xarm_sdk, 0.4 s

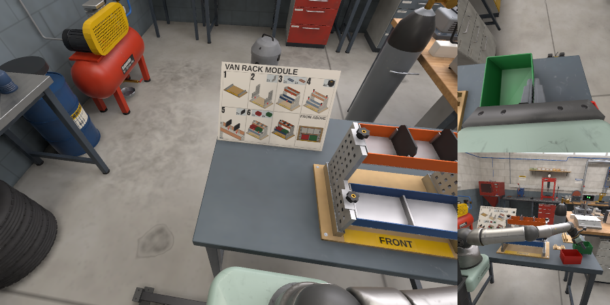R 359 -789 70, -1 -66 -75, -100 0 1, 2. Base. Camera 8 160 681, 62 9 -78, 14 -99 0
arm.set_servo_cartesian([358.5, -789.2, 70.4, 179.6, -41.3, -90.0])
arm.set_gripper_position(19)
base.move(0.0, 0.0, 0.0)

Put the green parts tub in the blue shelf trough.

arm.set_servo_cartesian([354.5, -764.6, 150.4, 179.8, -41.3, -90.2])
arm.set_gripper_position(0)
base.move(0.0, -0.2, 0.0)
